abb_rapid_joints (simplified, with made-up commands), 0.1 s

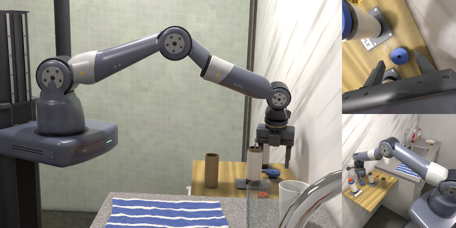R joints -24 78 32 10 67 100, 652 305 55, -3 16 -99, 98 18 0, 68. Torso joints 515. Base. Camera 942 -938 476, -46 86 -21, 88 47 1
MoveAbsJ [-24.1,78.2,32.4,10.2,67.3,100.0], v10, fine, tool0;
g_MoveTo 68.2;
Set_torso [514.7];
Set_base [0.0,0.0,0.0];

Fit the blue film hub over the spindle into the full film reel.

MoveAbsJ [-24.3,80.5,31.4,10.3,65.9,100.0], v150, fine, tool0;
Set_base [0.1,0.0,0.0];
